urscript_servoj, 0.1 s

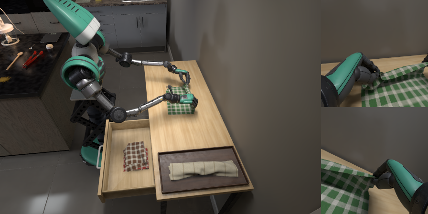R joints 39 28 -37 78 -7 -33 59, 705 -205 938, 58 7 -81, 81 -11 57, 0, tips 14 43 124, 17 54 126, 4 52 126, -13 47 121, -28 49 109. L joints 47 8 -26 53 63 -29 4, 710 35 933, 24 -70 -67, -96 -6 -29, 0, tips 15 -38 124, 23 -50 126, 3 -48 125, -13 -47 122, -28 -49 110. Torso joints 317. Base. Camera 354 -1139 1863, 9 71 -70, 99 -12 0
servoj([0.6721, 0.4896, -0.6484, 1.3527, -0.1297, -0.5773, 1.0272]) # right
rq_move(255) # right
set_thumb([0.014, 0.043, 0.124]) # right
set_index([0.017, 0.054, 0.126]) # right
set_middle([0.004, 0.052, 0.126]) # right
set_ring([-0.013, 0.047, 0.121]) # right
set_little([-0.028, 0.049, 0.109]) # right
servoj([0.8119, 0.1428, -0.4549, 0.9175, 1.0920, -0.5097, 0.0750]) # left
rq_move(255) # left
set_thumb([0.015, -0.038, 0.124]) # left
set_index([0.023, -0.050, 0.126]) # left
set_middle([0.003, -0.048, 0.125]) # left
set_ring([-0.013, -0.047, 0.122]) # left
set_little([-0.028, -0.049, 0.110]) # left
set_torso([0.317])
set_base([0.000, 0.000, 0.0000])

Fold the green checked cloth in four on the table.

servoj([0.5912, 0.4699, -0.6036, 1.3974, -0.2798, -0.5712, 1.0896]) # right
set_thumb([0.018, 0.069, 0.112]) # right
set_index([0.019, 0.036, 0.120]) # right
set_middle([0.004, 0.044, 0.122]) # right
servoj([0.8265, 0.1596, -0.4667, 0.8963, 1.2127, -0.5722, -0.1212]) # left
set_thumb([0.018, -0.063, 0.113]) # left
set_index([0.019, -0.034, 0.119]) # left
set_middle([0.005, -0.041, 0.121]) # left
set_base([0.000, 0.000, -0.0004])
